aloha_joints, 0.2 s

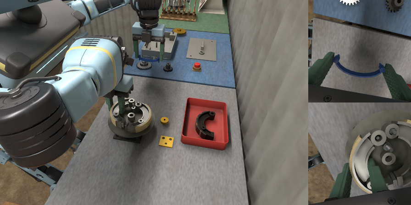R joints 141 21 -97 119 103 -83 13, 385 -36 71, 0 -1 -100, 100 -9 1, 27. L joints 140 51 -88 120 -74 97 -20, 436 215 131, 0 0 -100, 100 -1 0, 86. Torso joints 293. Base. Camera 607 -519 548, -15 74 -66, 98 21 1
[2.447, 0.887, -1.537, 2.094, -1.291, 1.699, -0.348, 0.78, 2.456, 0.358, -1.685, 2.084, 1.797, -1.440, 0.219, 0.25, 0.293, 0.000, 0.000, 0.000]

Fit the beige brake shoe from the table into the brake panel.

[2.447, 0.887, -1.537, 2.094, -1.291, 1.699, -0.348, 0.73, 2.446, 0.359, -1.692, 2.086, 1.784, -1.436, 0.217, 0.18, 0.293, 0.000, 0.000, 0.000]
